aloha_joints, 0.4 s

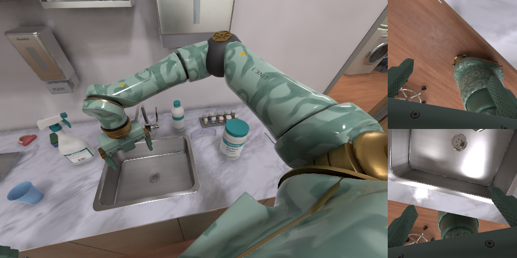R joints 106 19 -109 97 -107 88 -131, 456 -57 210, 0 0 -100, 0 -100 0, 110. L joints 59 67 -62 115 110 -110 80, 406 336 157, 0 0 -100, 0 -100 0, 110. Torso joints 369. Base. Head -38 45. Camera 119 -50 608, 56 -43 -71, -61 -79 0
[1.027, 1.163, -1.082, 2.002, 1.924, -1.912, 1.395, 1.00, 1.849, 0.332, -1.901, 1.686, -1.872, 1.531, -2.286, 1.00, 0.369, 0.000, 0.000, 0.000, -0.662, 0.787]

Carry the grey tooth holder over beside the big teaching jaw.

[1.027, 1.162, -1.083, 2.000, 1.924, -1.912, 1.395, 1.00, 1.849, 0.332, -1.901, 1.684, -1.871, 1.531, -2.288, 1.00, 0.369, -0.004, -0.008, 0.000, -0.660, 0.788]
